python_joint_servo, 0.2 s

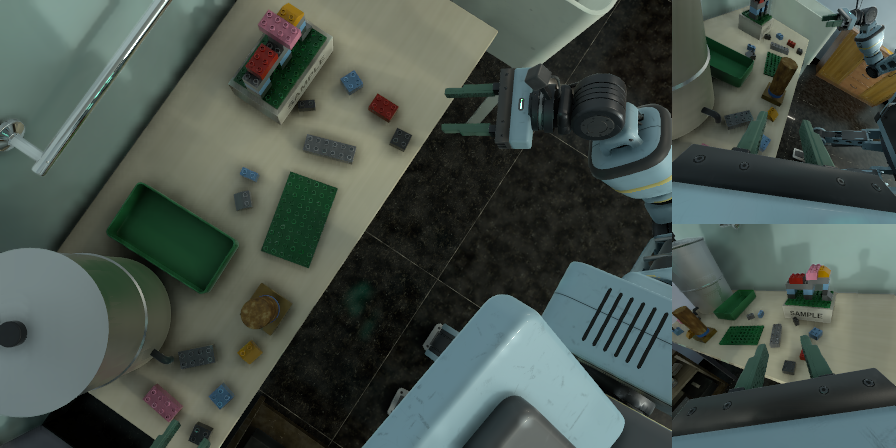R joints 0 41 54 131 90 -60 153, 410 -447 180, 84 37 -40, 41 -91 3, 46. L joints 67 34 -10 101 -79 95 -39, 507 193 169, -3 -87 -48, -98 -7 20, 46. Torso joints 310. Base. Camera 431 -139 1014, 6 -7 -100, -86 -51 -1
right.servo_j([0.004, 0.720, 0.949, 2.292, 1.574, -1.045, 2.672])
right.gripper.move(0.046)
left.servo_j([1.165, 0.598, -0.172, 1.762, -1.375, 1.662, -0.676])
left.gripper.move(0.046)
torso.move(0.310)
base.move(0.000, 0.000, 0.000)

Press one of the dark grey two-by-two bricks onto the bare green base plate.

right.servo_j([0.008, 0.771, 0.803, 2.341, 1.276, -1.023, 2.948])
left.servo_j([1.085, 0.651, -0.189, 1.786, -1.495, 1.643, -0.808])
